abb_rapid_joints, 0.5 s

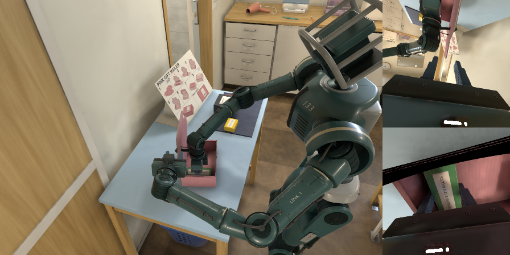R joints 68 -2 -89 54 71 -79 51, 509 37 24, -1 -1 -100, 11 -99 1, 56. L joints 61 46 -54 72 133 -70 106, 565 169 276, 10 -94 -33, 99 10 0, 40. Torso joints 456. Base. Camera 317 850 1019, 19 -74 -65, -98 -20 -6
T_ROB_R: MoveAbsJ [68.2,-2.1,-89.0,53.8,71.1,-79.5,51.4], vmax, fine, tool0;
T_ROB_R: g_MoveTo 56.0;
T_ROB_L: MoveAbsJ [61.5,45.8,-53.5,71.9,133.0,-70.2,105.6], vmax, fine, tool0;
T_ROB_L: g_MoveTo 39.9;
Set_torso [456.1];
Set_base [0.0,0.0,0.0];

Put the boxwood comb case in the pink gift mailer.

T_ROB_R: MoveAbsJ [68.9,-1.6,-88.4,55.2,71.3,-80.5,52.0], vmax, fine, tool0;
T_ROB_R: g_MoveTo 71.0;
T_ROB_L: MoveAbsJ [61.5,45.8,-53.5,72.0,133.0,-70.2,105.6], vmax, fine, tool0;
Set_base [0.1,0.0,0.0];
